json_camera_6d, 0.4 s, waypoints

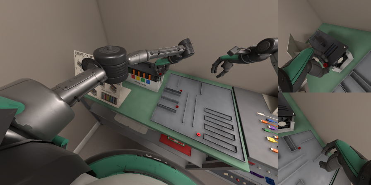R 436 -108 522, 2 65 76, 2 -76 65, 28, tips 15 25 124, 24 68 125, 7 68 125, -10 40 66, -21 39 60. L 142 -128 610, 1 64 77, 74 51 -44, 15, tips 15 -31 125, 24 -62 125, 6 -61 126, -10 -40 66, -22 -39 60. Base. Head 17 49. Camera 571, -1 -64 -77
{"right": {"position": [0.436, -0.108, 0.522], "rotation": [-1.000, -0.004, 0.024, 0.018, -0.763, 0.646], "gripper": 0.028, "thumb": [0.015, 0.025, 0.124], "index": [0.024, 0.068, 0.125], "middle": [0.007, 0.068, 0.125], "ring": [-0.010, 0.040, 0.066], "little": [-0.021, 0.039, 0.060]}, "left": {"position": [0.142, -0.128, 0.610], "rotation": [0.669, -0.575, 0.471, 0.743, 0.506, -0.438], "gripper": 0.015, "thumb": [0.015, -0.031, 0.125], "index": [0.024, -0.062, 0.125], "middle": [0.006, -0.061, 0.126], "ring": [-0.010, -0.040, 0.066], "little": [-0.022, -0.039, 0.060]}, "base": [0.000, 0.000, 0.000], "head": [0.288, 0.849]}

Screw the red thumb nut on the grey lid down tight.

{"right": {"position": [0.435, -0.107, 0.522], "rotation": [-1.000, -0.008, 0.024, 0.022, -0.764, 0.645], "gripper": 0.027, "thumb": [0.015, 0.025, 0.124], "index": [0.024, 0.067, 0.125], "middle": [0.007, 0.068, 0.126], "ring": [-0.010, 0.040, 0.066], "little": [-0.021, 0.039, 0.059]}, "left": {"position": [0.141, -0.127, 0.610], "rotation": [0.886, -0.358, 0.296, 0.465, 0.676, -0.572], "gripper": 0.013, "thumb": [0.015, -0.030, 0.125], "index": [0.024, -0.054, 0.125], "middle": [0.006, -0.059, 0.125], "ring": [-0.009, -0.040, 0.066], "little": [-0.021, -0.039, 0.059]}, "base": [0.000, 0.000, -0.001], "head": [0.287, 0.847]}
